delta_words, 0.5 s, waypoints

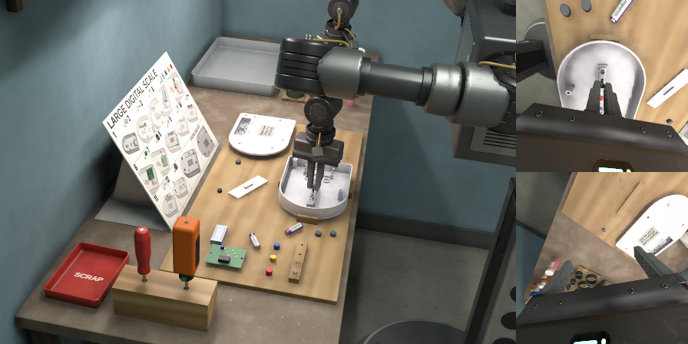R 232 737 1702, -9 99 11, -79 0 -61, 110. L 179 861 1326, -1 100 0, -93 -1 37, 8. Base. Camera 936, 3 53 85, 100 -5 0

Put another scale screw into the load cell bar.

R right 0 L left 1 down 6 near 1 tipaway 0 close 8 B500500500
